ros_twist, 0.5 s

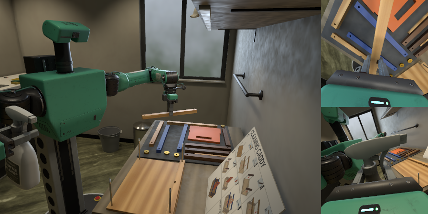R 311 -320 313, -12 99 -1, 98 12 -17, 51. L 384 418 164, 0 0 -100, 78 -63 0, 23. Base. Camera 967 -592 581, -51 80 -31, 84 54 0

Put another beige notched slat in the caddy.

right_twist: {linear: {x: 0.000, y: 0.000, z: 0.000}, angular: {x: 0.00, y: 0.00, z: 0.00}}
right_gripper: {position: 0.046}
left_twist: {linear: {x: 0.027, y: -0.244, z: 0.004}, angular: {x: 0.00, y: 0.01, z: 0.55}}
left_gripper: {position: 0.000}
cmd_vel: {linear: {x: 0.000, y: 0.000}, angular: {z: 0.000}}
